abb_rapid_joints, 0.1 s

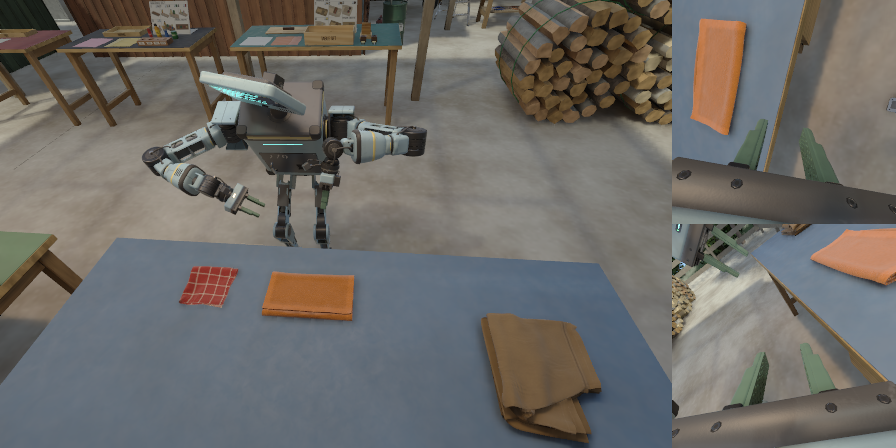R joints 106 60 -84 128 -75 27 -12, 433 -66 908, 14 89 -43, 92 -27 -27, 39. L joints 139 60 -90 136 83 -80 -14, 449 201 962, 43 -15 -89, -90 1 -43, 39. Torso joints 330. Base. Camera 1295 338 1736, -69 -8 -72, -8 100 -4
T_ROB_R: MoveAbsJ [106.1,60.0,-84.3,128.3,-74.6,27.1,-12.3], vmax, fine, tool0;
T_ROB_R: g_MoveTo 39.3;
T_ROB_L: MoveAbsJ [138.6,59.8,-89.6,136.1,83.4,-79.5,-14.1], vmax, fine, tool0;
T_ROB_L: g_MoveTo 39.5;
Set_torso [330.0];
Set_base [0.0,0.0,0.0];

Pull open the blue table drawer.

T_ROB_R: MoveAbsJ [96.7,59.6,-80.2,128.0,-71.9,17.8,-11.1], vmax, fine, tool0;
T_ROB_L: MoveAbsJ [138.5,59.8,-89.7,136.1,83.2,-79.4,-14.1], vmax, fine, tool0;
Set_torso [331.0];
